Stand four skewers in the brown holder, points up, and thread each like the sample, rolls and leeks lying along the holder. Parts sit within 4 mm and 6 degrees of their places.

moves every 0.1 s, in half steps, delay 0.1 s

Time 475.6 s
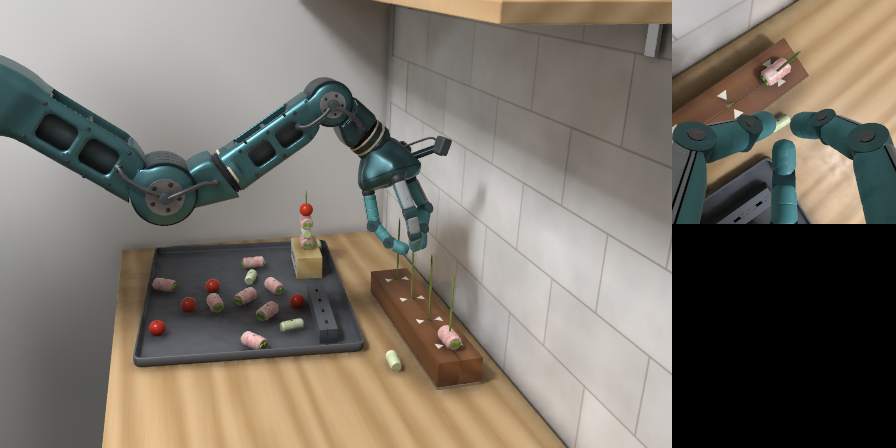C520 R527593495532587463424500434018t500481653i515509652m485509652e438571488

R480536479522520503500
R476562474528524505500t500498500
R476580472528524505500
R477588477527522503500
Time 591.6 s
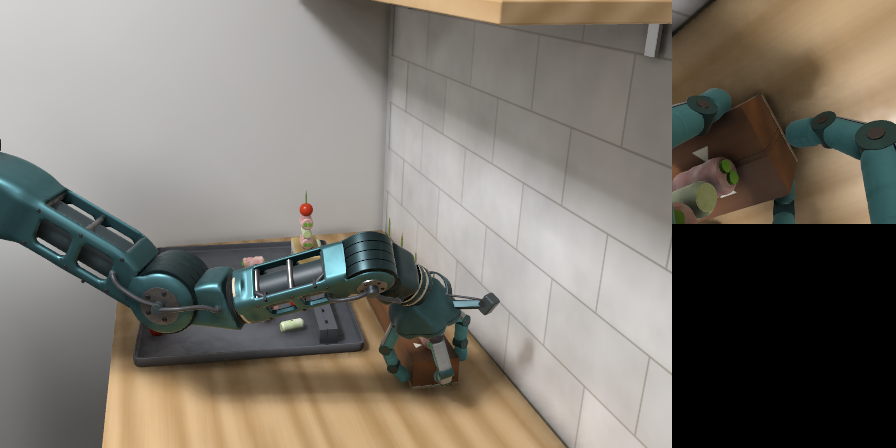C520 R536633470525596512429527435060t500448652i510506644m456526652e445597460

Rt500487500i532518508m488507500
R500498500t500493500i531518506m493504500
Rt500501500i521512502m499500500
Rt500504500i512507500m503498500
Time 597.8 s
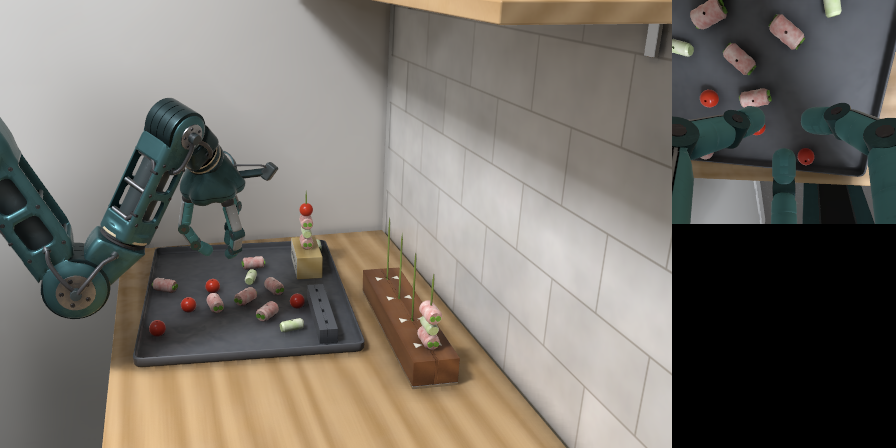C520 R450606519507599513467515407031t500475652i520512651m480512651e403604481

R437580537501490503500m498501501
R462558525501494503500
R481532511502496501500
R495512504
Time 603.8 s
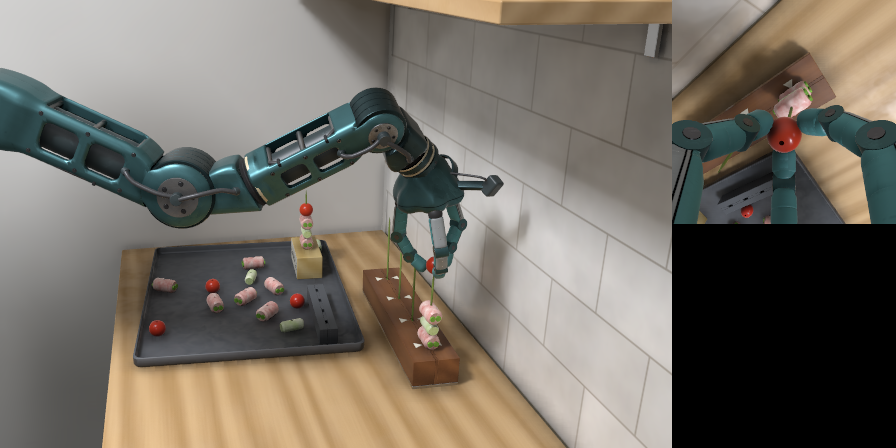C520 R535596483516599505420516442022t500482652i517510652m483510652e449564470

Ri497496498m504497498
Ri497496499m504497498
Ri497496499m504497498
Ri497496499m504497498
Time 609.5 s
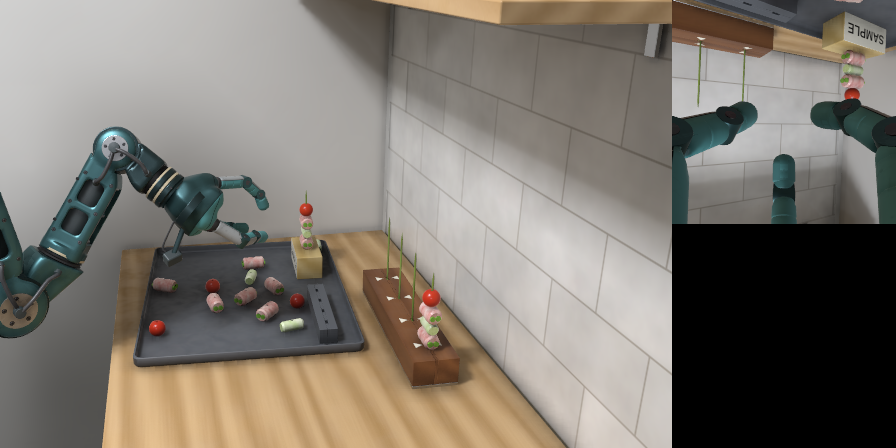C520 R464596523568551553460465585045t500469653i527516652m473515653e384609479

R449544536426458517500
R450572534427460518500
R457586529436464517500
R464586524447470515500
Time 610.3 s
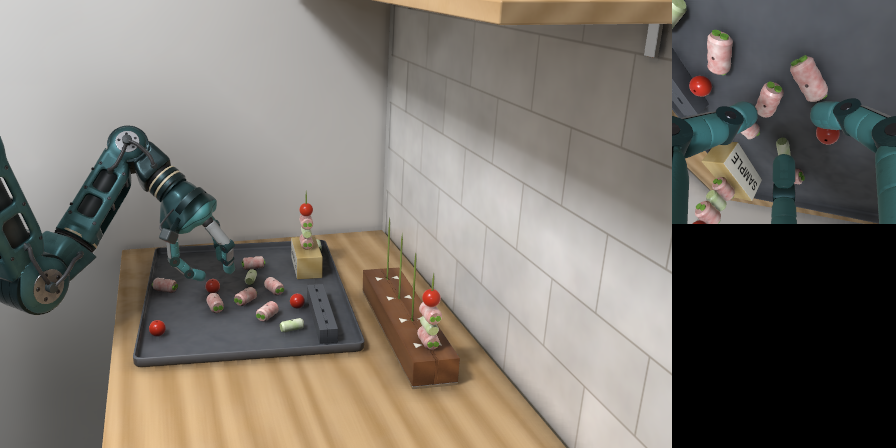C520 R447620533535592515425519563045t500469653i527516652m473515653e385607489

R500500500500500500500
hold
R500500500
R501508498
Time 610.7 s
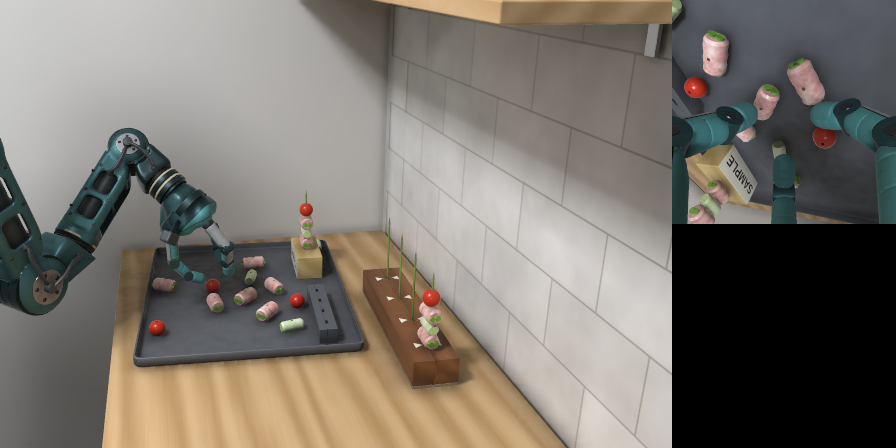C520 R447620533535593514424519562045t500469653i527516652m473515653e385607489

R501518496
R500528493
R500536490
R500538493
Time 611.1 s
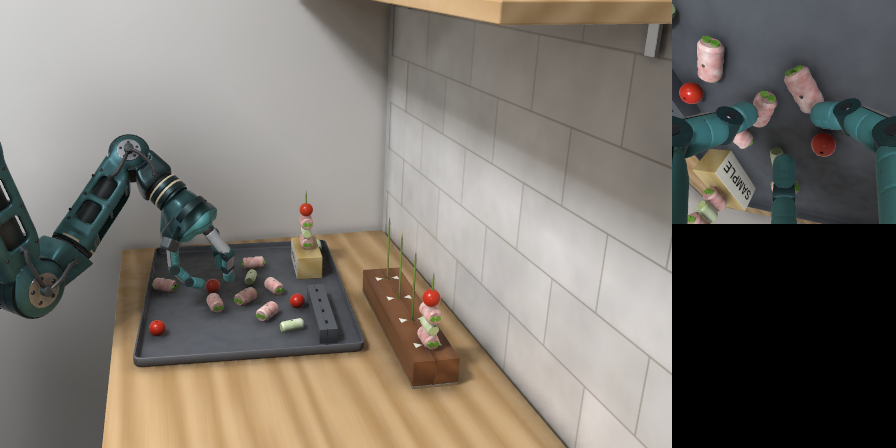C520 R447624532535593514424519562045t500469653i527516652m473515653e384608487

R499536494
R499530497
R501524498t500503500i499499500m503498500
R500514500t500509500i494496500m508496500
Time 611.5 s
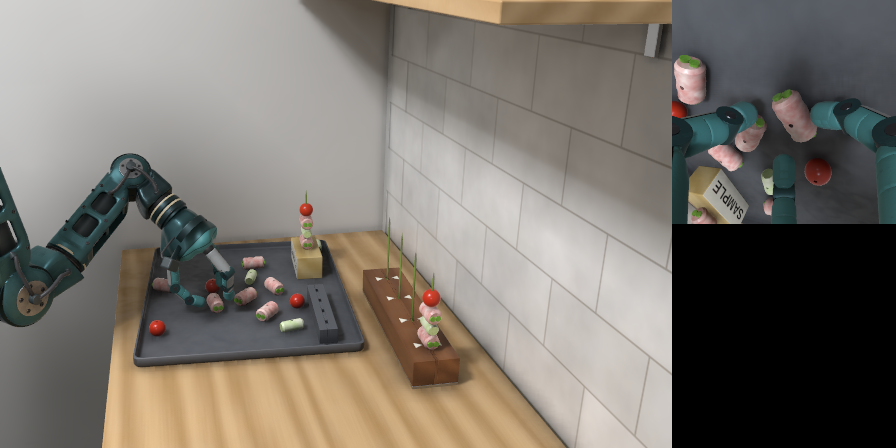C520 R447631531535593514424519562045t500469653i527516652m473515653e382609483

R500508500t500513500i490494500m511494500
Rt500513499i490494500m511493499
Rt500506499m506497499
Rt500502499i497499499m503499499
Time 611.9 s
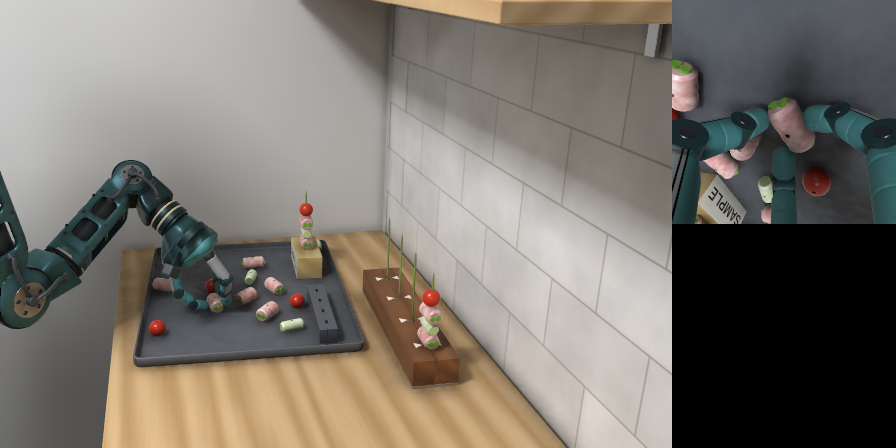C520 R447633531535593514424519562028t500479653i522512653m481511653e381609482

Rt500504498i493496497m506497497
Rt500508497i489494495m510494495
R500492500t500509496i487492494m512493494
R500478500
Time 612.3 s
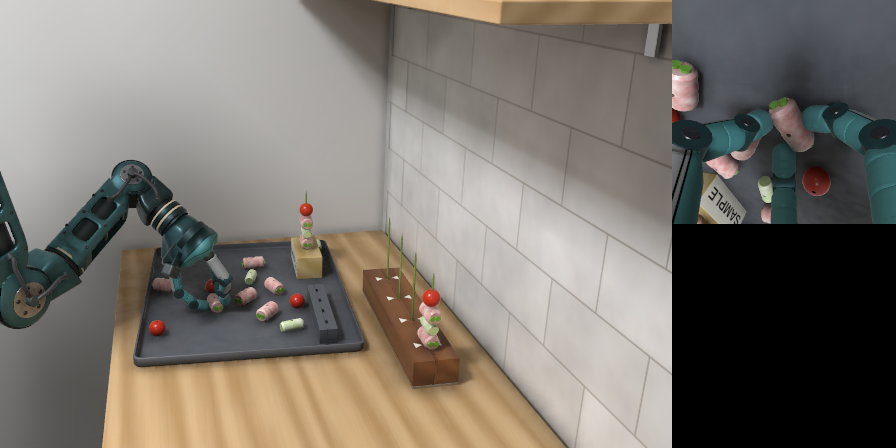C520 R447634531535593514424519562022t500482652i521512653m485509652e381609482

R511450498t500506498i487492494
R526422494
R552404484500504500500
R579398476500506500500
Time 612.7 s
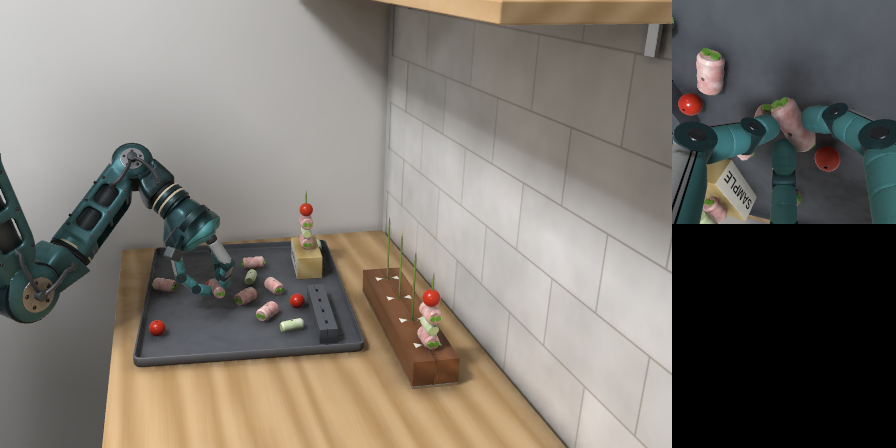C520 R449624530535593514424519562016t500487651i520512653m489506650e385608486

R602396470500508500500t500503498
R614398466498508499500
R618402464498508499500
R617408463499508497500
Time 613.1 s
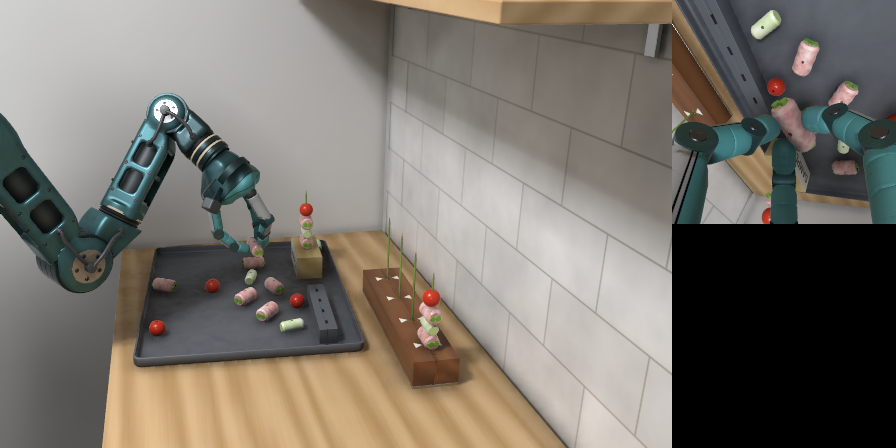C520 R469602524535593513427519566015t500488650i520512653m489506650e403600498

R616434465499508497500
R616464465499508497500
R617486466499508497500
R617496466499508497500
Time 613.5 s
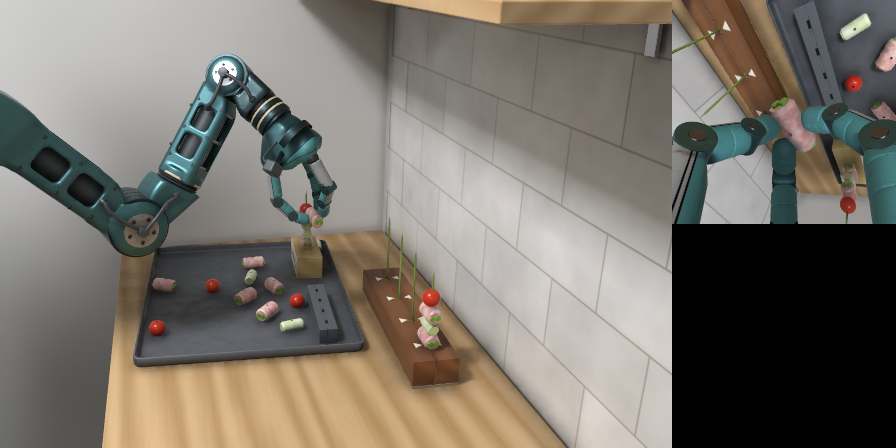C520 R495587516536593510431519570015t500488650i520512653m489506650e424587500

R617502466499508497500
R614502466501508496500
R599504471501508496500
R582508478502506497500
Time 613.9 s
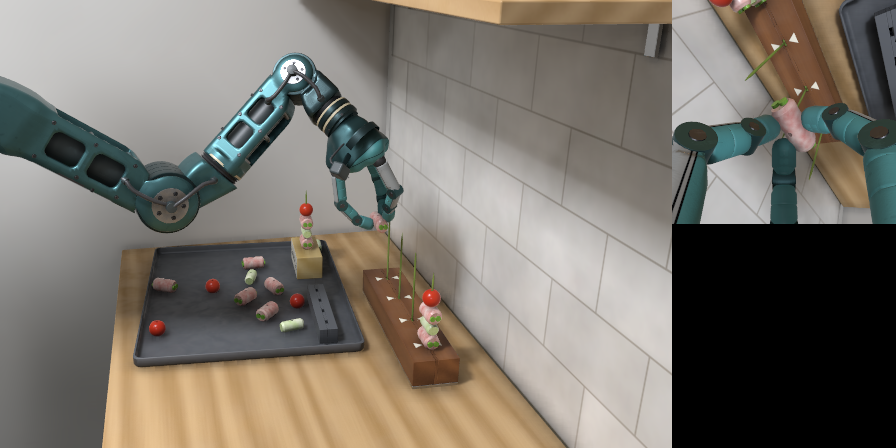C520 R520587508537593507436520574015t500488650i520512653m489506650e437575497

R555518486
R528524495499502497500
R509520501
hold
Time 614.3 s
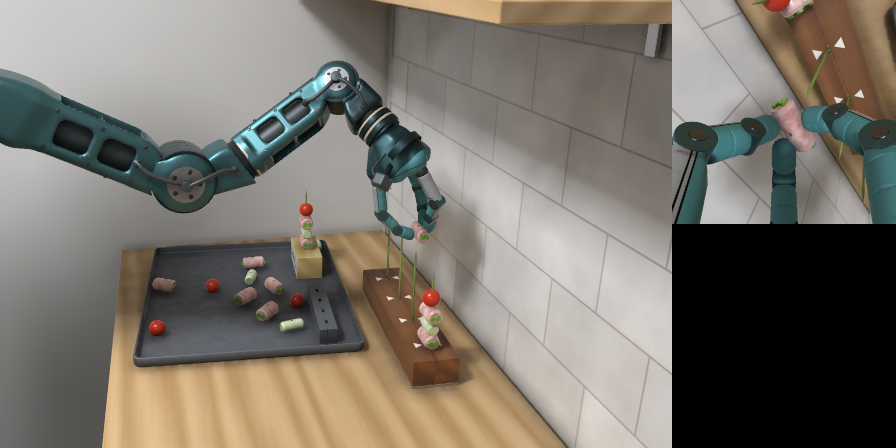C520 R533589504538592506438520576015t500488650i520512653m489506650e443568494

hold
hold
R498502496498504499500
R493504493496508499500
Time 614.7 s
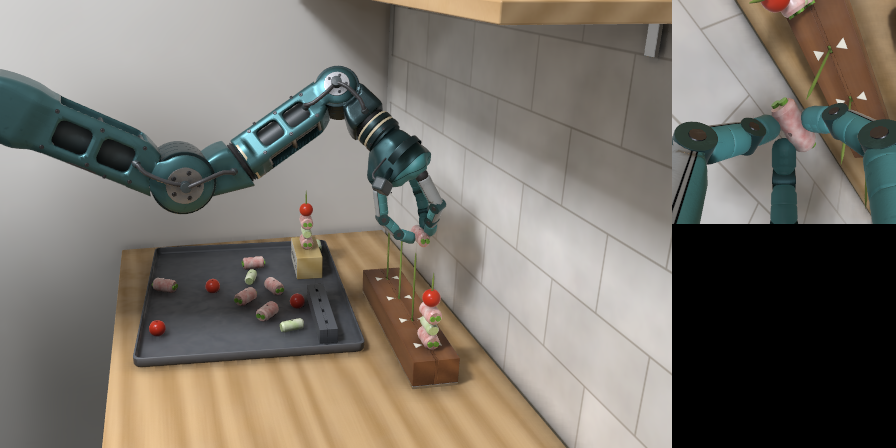C520 R533590505539592506438521576015t500488650i520512653m489506650e443568494

R491506492494510501500
R493506493494510501500
R496508495
R498508499499502502500
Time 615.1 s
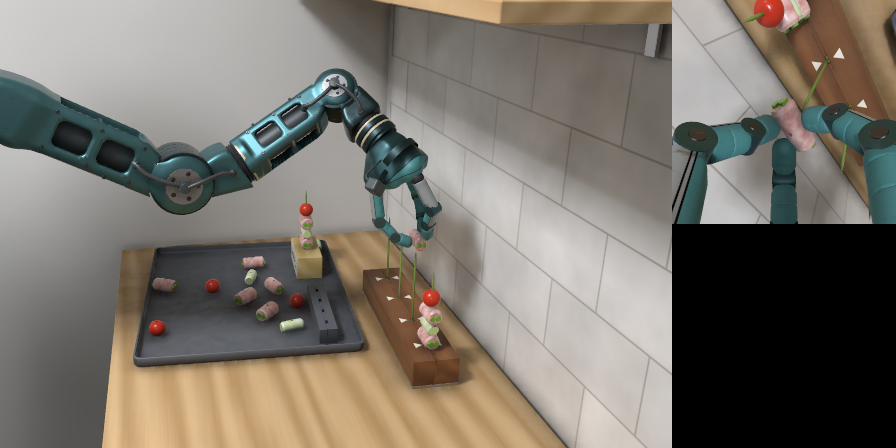C520 R531592503539592500443524579015t500488650i520512653m489506650e442569495

R498510499
R500508500
R500506500
hold
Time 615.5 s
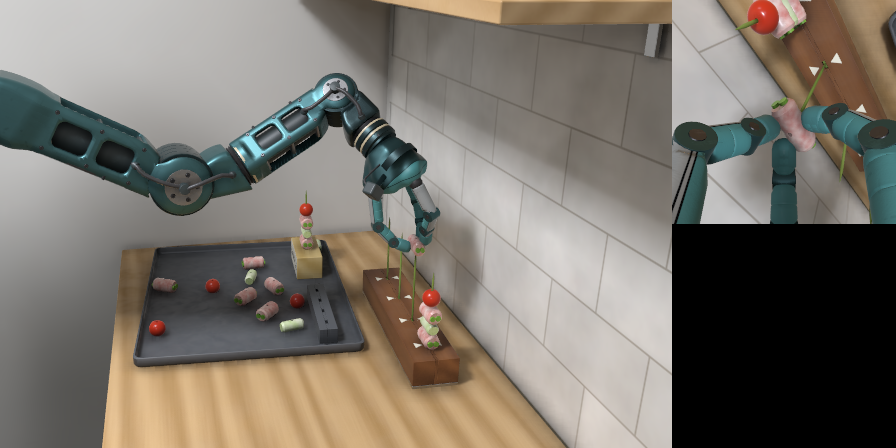C520 R531594502538592499444524579015t500488650i520512653m489506650e442569495

hold
hold
R500510500
R500522500
R500544500
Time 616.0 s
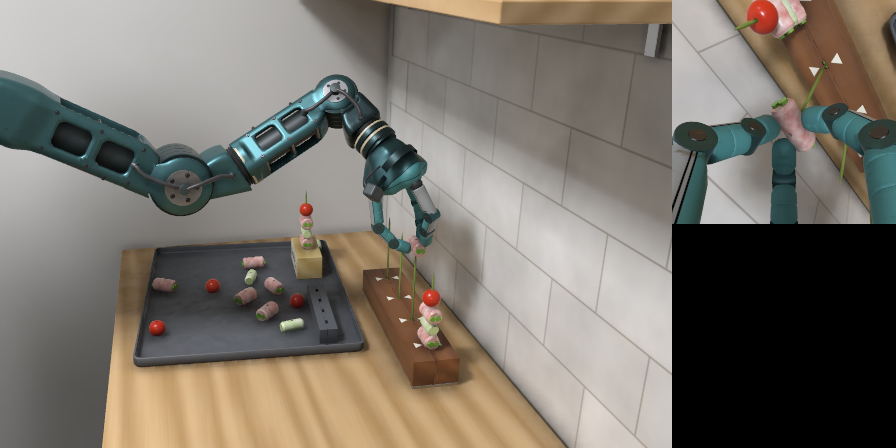C520 R531594502538592499444524579015t500488650i520512653m489506650e442570495

R500562500
R500572500
R502574501
R501572503
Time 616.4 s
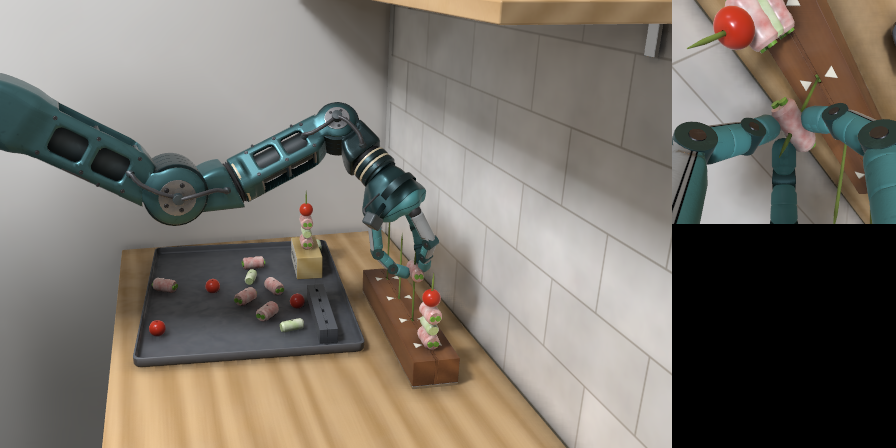C520 R531606502538593499444523579015t500488650i520512653m489506650e439573494

R499570502
R500554500
R500532500
R500514500t500498500i492495496m501500499
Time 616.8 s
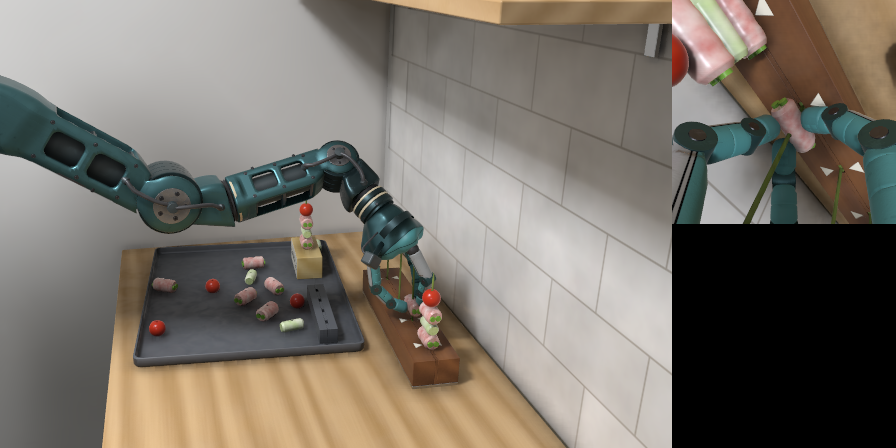C520 R531621503538593499444523579015t500488650i520511653m489506650e438576494

Rt500489501i500500498m492505501
R500500500t500483502i505503499m485508502
Rt500484502i507504500m485509502
Rt500491501m490506502
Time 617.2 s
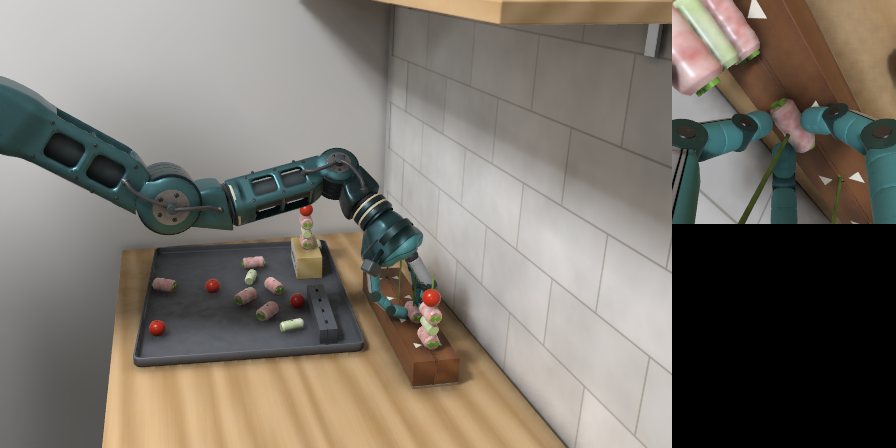C520 R531622503538593499444524579026t500478651i521512652m483510651e438576494

Rt500497501i503502501
Rm499501500
Rt500501500
Rt500498500i502501500m498501500
R500492500
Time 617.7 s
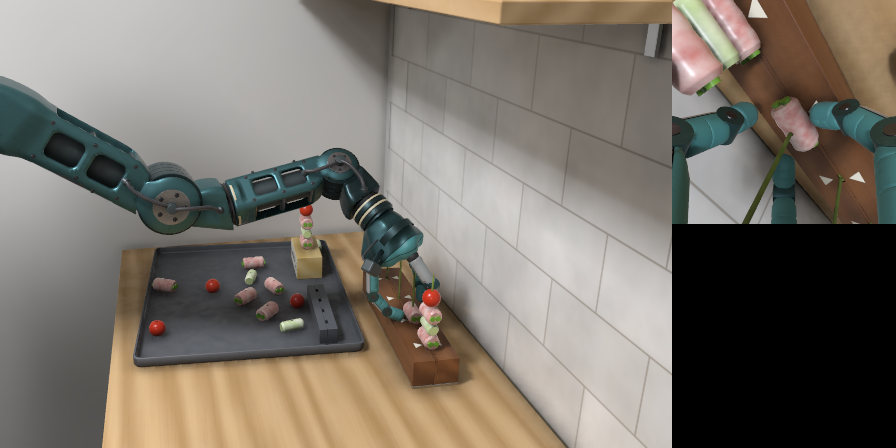C520 R531622503538592499444524579044t500469653i527515653m474515652e438576494

R500480500
R500454500
R500428500
R498410499
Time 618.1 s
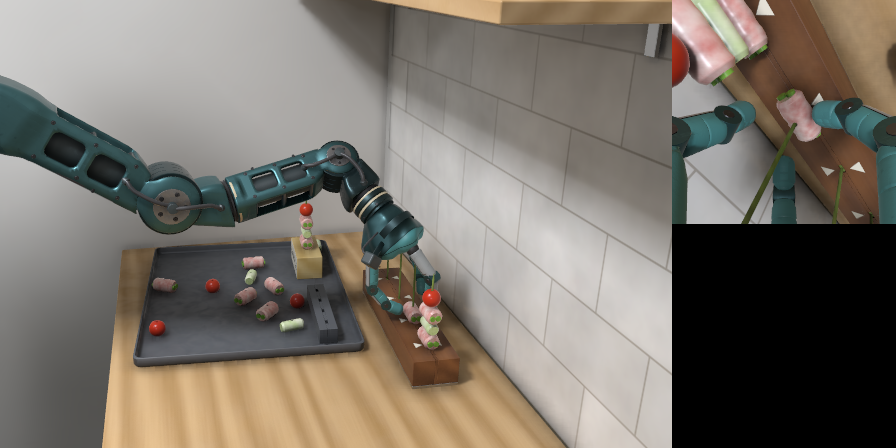C520 R531618503538592499444524579048t500467653i528516653m472516652e438576494

R494406501
R481410511498498503500
R462418520497494505500
R433442532497490508500
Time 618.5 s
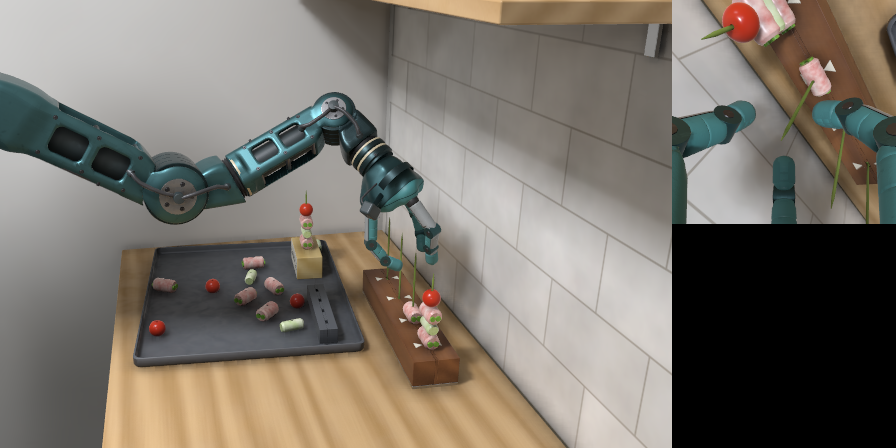C520 R528596504537593499443524579048t500467653i528516653m472516652e440572497

R409470542497488512500
R394490549494486515500
R386502554493484514500
R385518555493484514500
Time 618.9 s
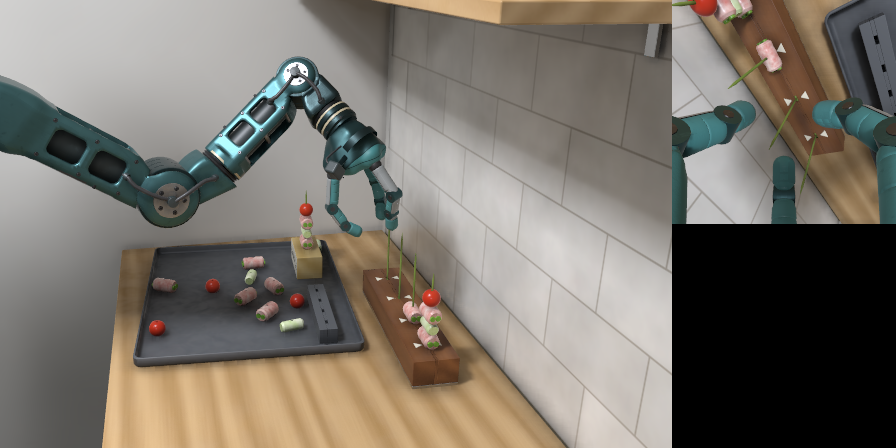C520 R512590512531595500435521573048t500467653i528516653m472516652e434577501

R385536555493484517500
R385560555493484517500
R386584554494484515500
R388596552494484515500
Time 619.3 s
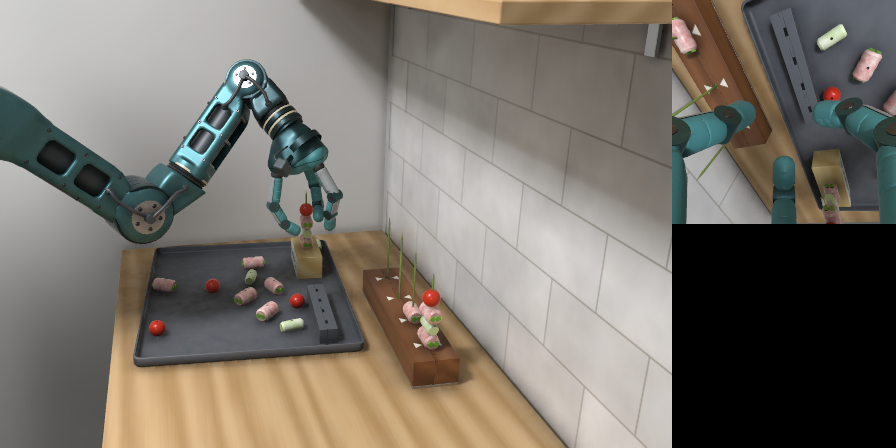C520 R487597524521598498425517564048t500467653i528516653m472516652e421586506

R390596551494484515500
R405592544494488513500
R426584534496490509500
R455558520498494506500
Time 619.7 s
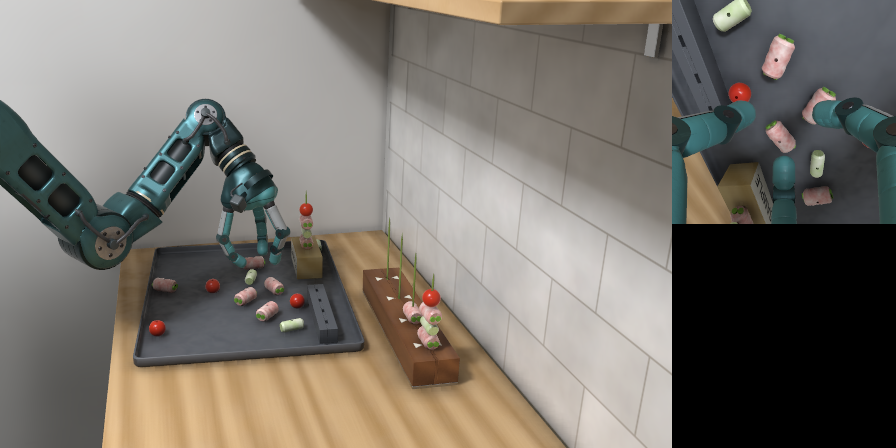C520 R464617535512599496417513554048t500467653i528516653m472516652e405596505

R479532510499496504500
R493512503
hold
hold
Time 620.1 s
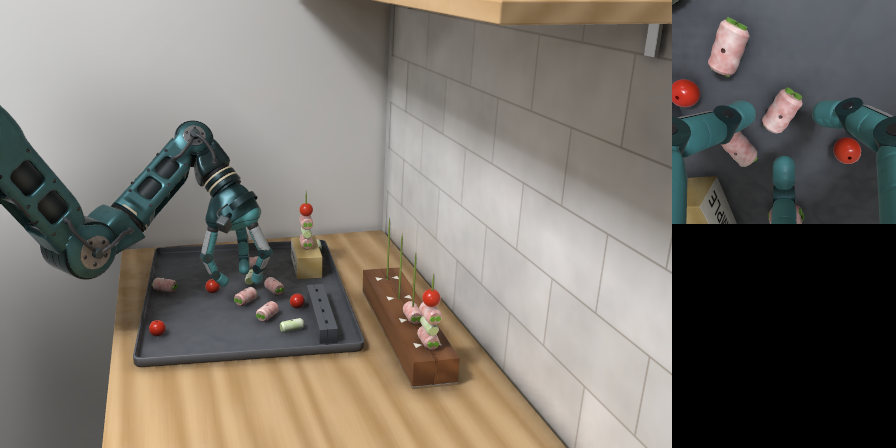C520 R457625537509599495415511551048t500467653i528516653m472516652e400599503

R499506502
R499514504
R499524504500502500500
R499528504
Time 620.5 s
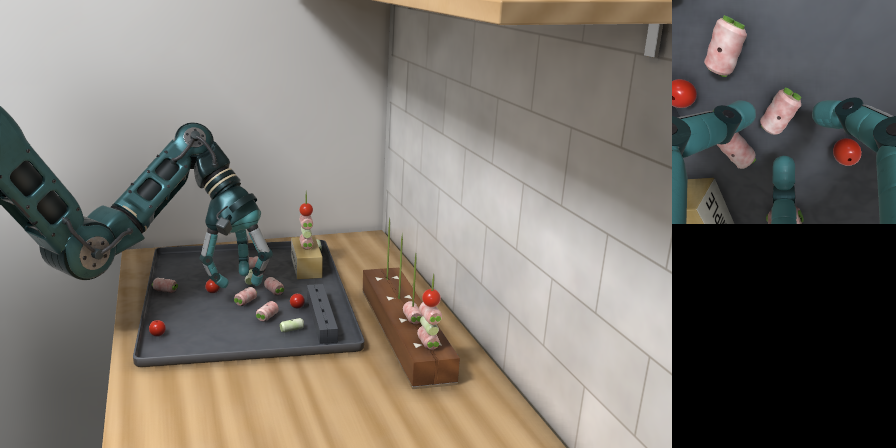C520 R457627538509599495415510551048t500467653i528516653m472516652e400599503

R499530504500502500500
R499528502
R499522502
R500516500t500504500i497498500m502499500
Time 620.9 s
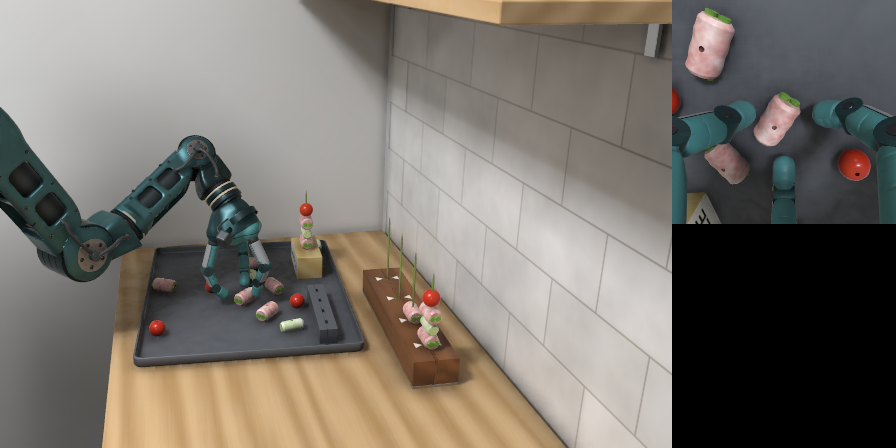C520 R457633539509599495416510553048t500467653i528516653m472516652e399600502

R500510500t500509500i492496500m507496500
R500506500t500513500i489494500m510494500
Rt500513500i489494500m511494500
Rt500504500i495497500m505497500
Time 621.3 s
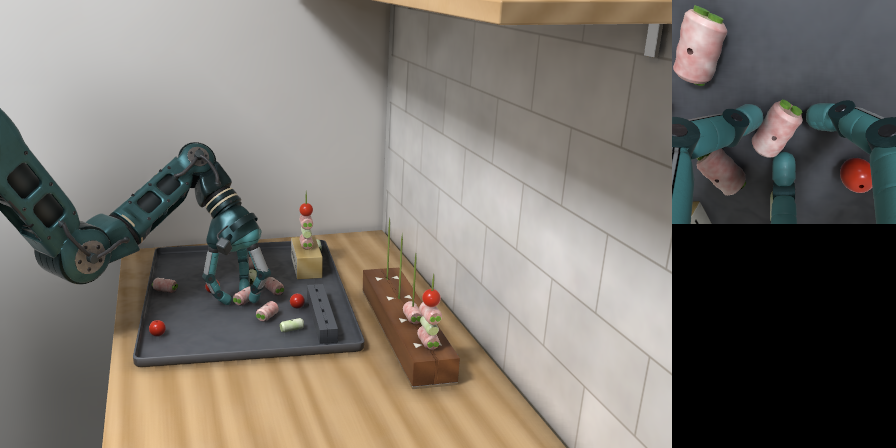C520 R457636539509599495416510553035t500475653i523513653m477513653e398600502

Rt500504497i495497497m504497497
Rt500504496m504497496
Rt500505497i497498497
Rt500504499i500500499m502498499
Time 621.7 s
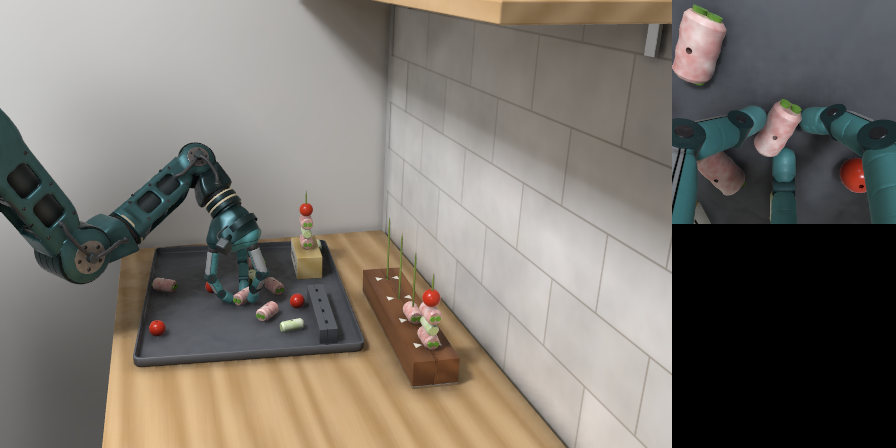C520 R457636539509599495416510553029t500476653i518511652m479512652e398600502

R503494499t500504499
R507486500500498500500m501498499
R523466501500492500500t500504498m502498499
R544440503500486500500
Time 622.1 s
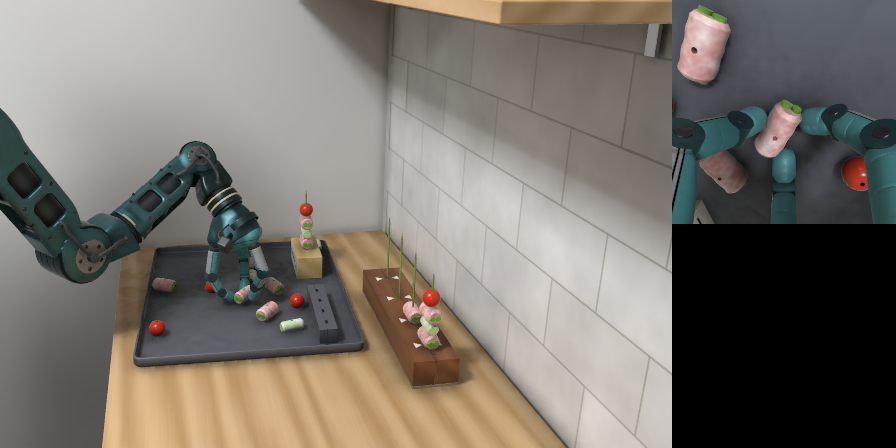C520 R458634539509599495415510552029t500477653i519511651m479512652e399600502

R566420506500478500500
R586408505500470500500i500499500m502498499
R598404506500466500500i500499500m502497499
R602402506500466500500i500499500m501497499
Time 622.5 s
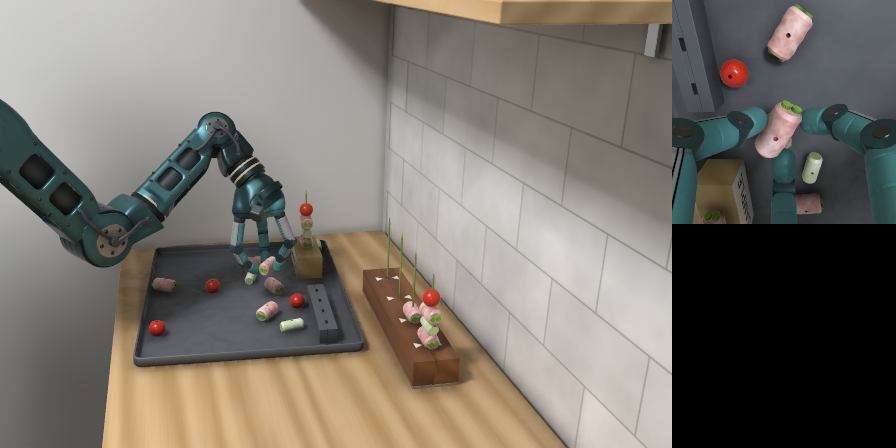C520 R471619540509599496408510538029t500477652i519511651m479512652e409594506

R604406507500466500500i500499500m501497499
R602412506500464500500i500499500m501497499
R602430506501464498500i500499500m502497499
R600456505501466498500t500504498i499498500m502497499
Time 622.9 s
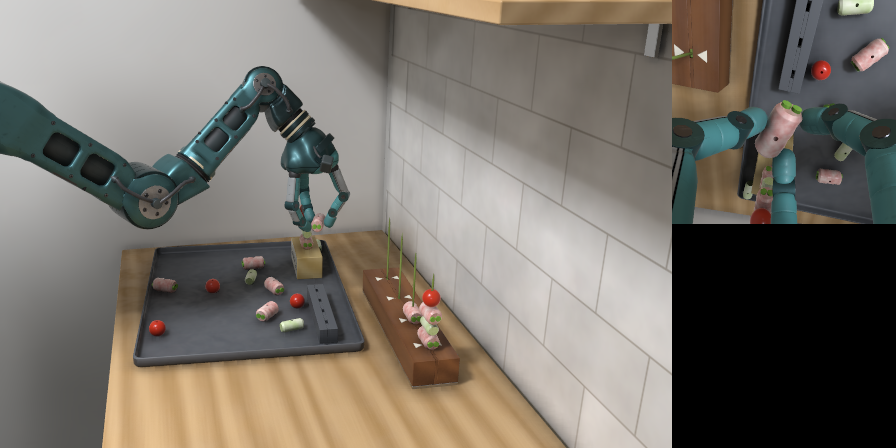C520 R493599541509600498401509513029t500477652i519511652m480512652e426578511

R590480506501470498500m502497499
R576494505501474498500i499498500m502497499
R553500507501482498500t500504499i500499500m502497499
R528502505501490498500i500499499m502496499
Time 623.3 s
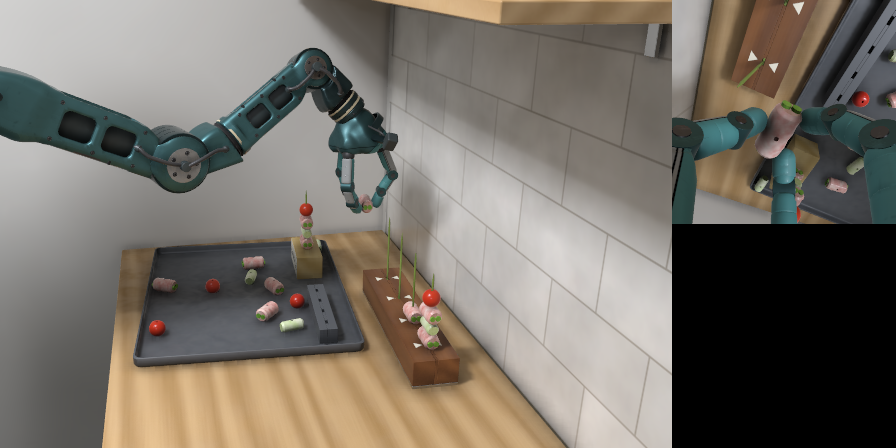C520 R513592542509600500401509490029t500477652i519511652m480512652e438564509

R511504502i500499499m502496499
R503502499501498498500i501499500m501497500
Ri501499500m501497499
Ri501499500m501497499
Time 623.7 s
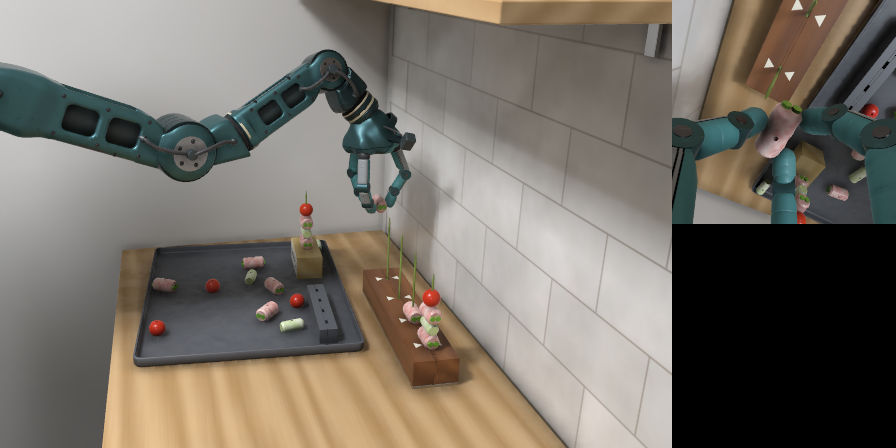C520 R517593543510600501402510485029t500477652i519511651m480512652e440561509

Ri500499500m501497499
R502502501i500499500m501497499
R504502501i500499500m501497499
R513504499i500498500m501497499
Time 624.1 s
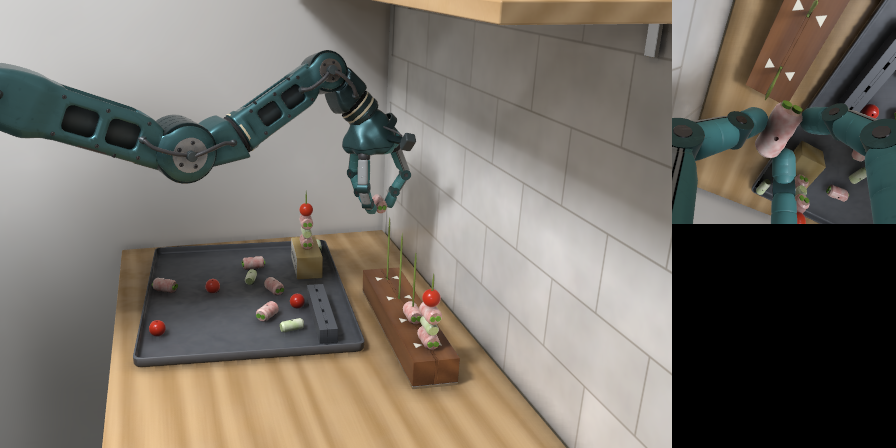C520 R517593543510600501402510485029t500477652i520511652m480512652e440561509

R522504496501500503500i500498500m501497499
R522504496i500498500m501497499
R517504497502500501500i501499500m501497499
R508506498i501499500m501497500
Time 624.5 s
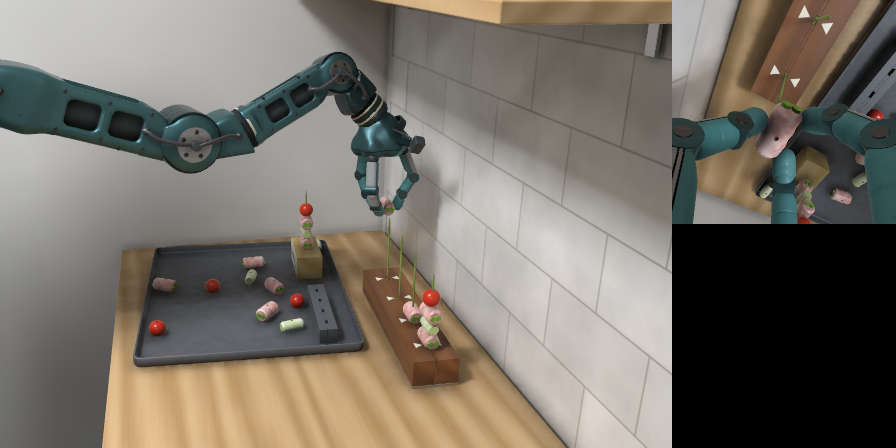C520 R520594542508600501401508485029t500477652i519511652m480512652e443557508

R503506499i501498500m501497500
R500506500i500498500m501497500
R498510499i500498500m502497499
R500508500i500498500m502497499
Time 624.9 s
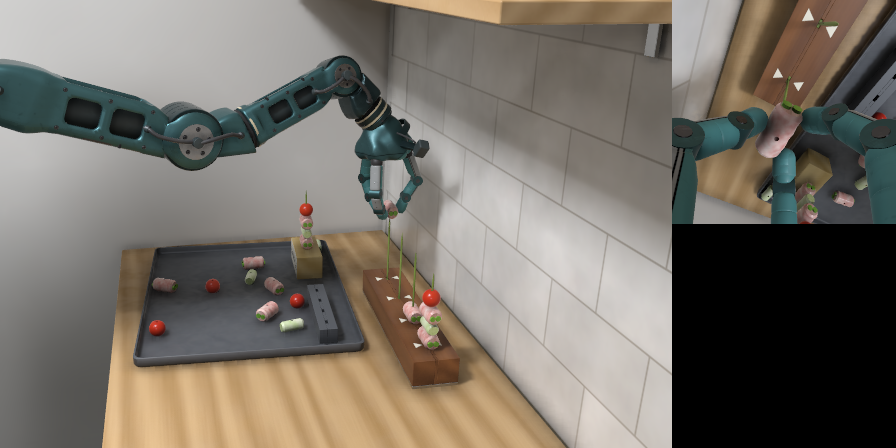C520 R521595542508600501401508485029t500477652i520511652m479512652e443556508

Ri500498500m502497499
R500500500i500498500m502497499
Ri500498500m502497499
Ri501498500m502497499
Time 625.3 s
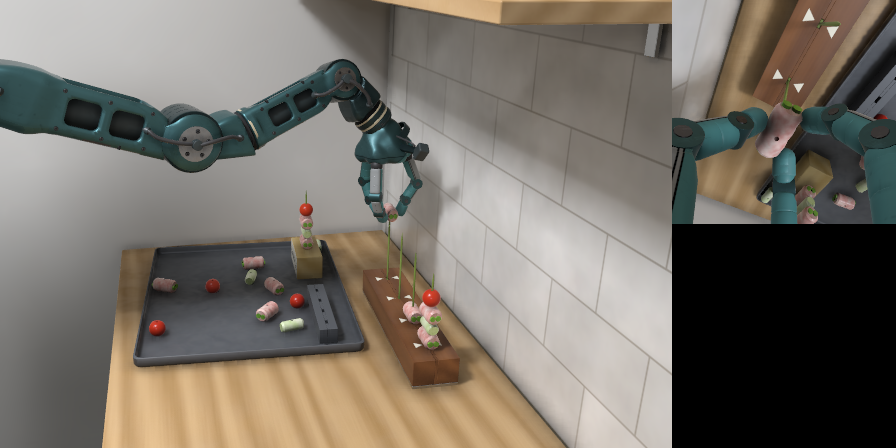C520 R522596542509600502401509485029t500477652i519511652m479512652e443557508

R500504500i501498500m502497499
R500512500i501498500m502497499
R500530500i500498500m502497499
R500550500i500498500m502497499
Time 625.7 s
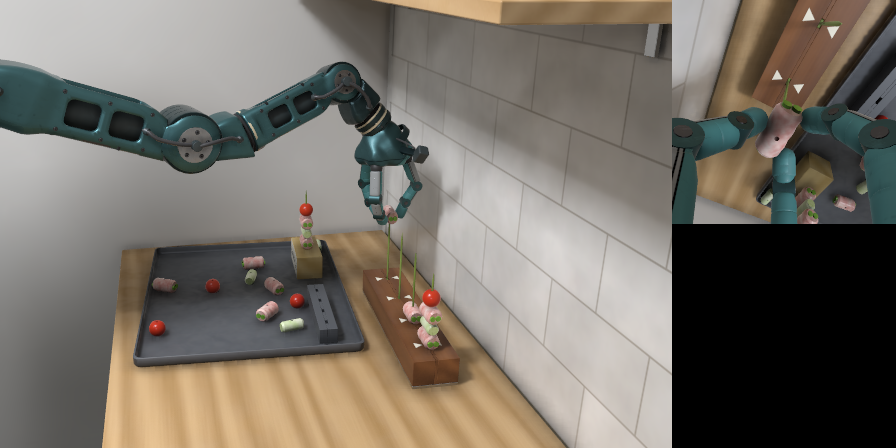C520 R522598542509600502401509485029t500477652i520511652m480512652e443557508

R498564499i500498499m502497499
R500568500t500503499i500498499m502497499
R500568500i501498499m502497499
R500566500i501498500m502497499
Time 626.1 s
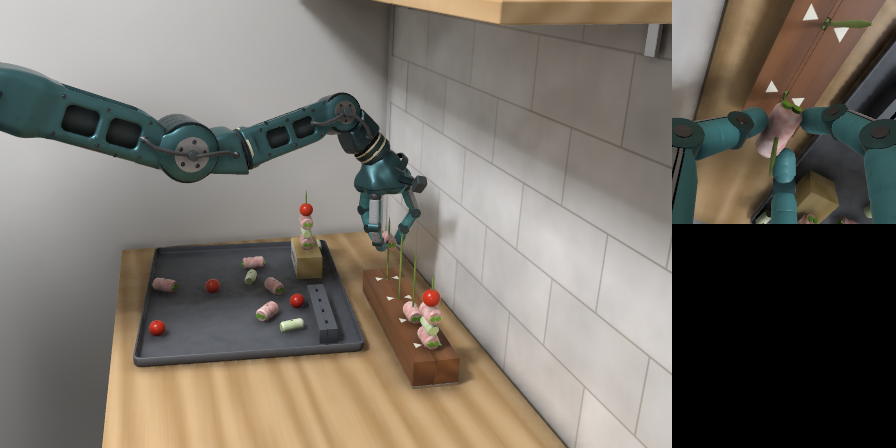C520 R521612542508600501401508485029t500477652i519511652m480512652e442561507

R500556500t500504499i501498500m502497499
R500536500i501498500m502497499
R500518500t500502499i500499500m501499499
R500508500t500500499m500500501
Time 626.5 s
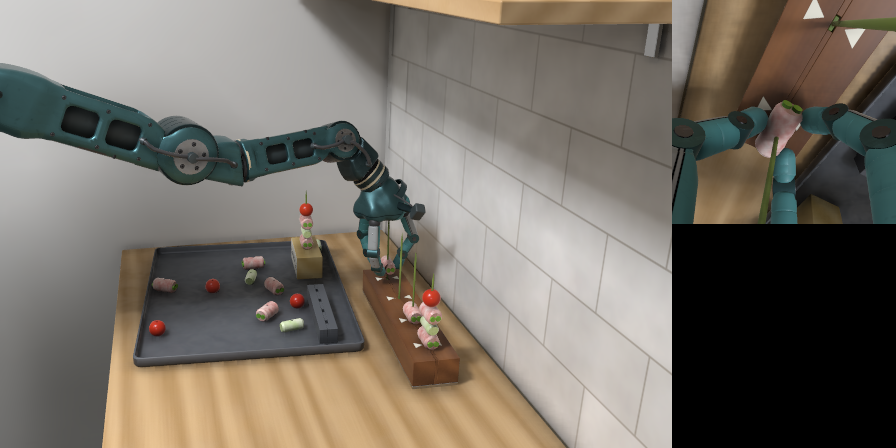C520 R521622542508600501401508485029t500477652i520511652m480512652e441562507

Rt500499500i501500500m499501500
Rt500498500i502501500m498501500
Rt500498500i503502500m498501499
Rt500497500i503502500m497502500
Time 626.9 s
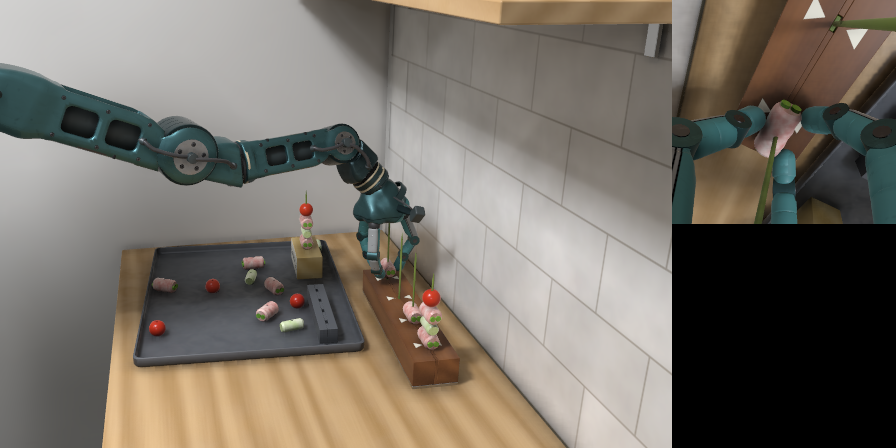C520 R521623542508600501401509485033t500475652i521512652m478513652e441562507

Rt500494500i506503500m495503500
hold
Rt500496500
Ri502501500
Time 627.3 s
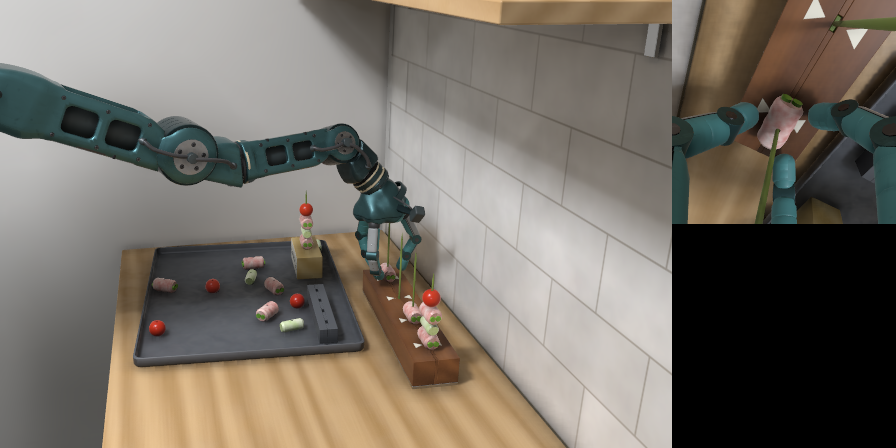C520 R521623542509600501401509485044t500469652i526515652m474515652e441562507

Rt500501500
R500492500t500501500
R500482500
R500458500
R500434500
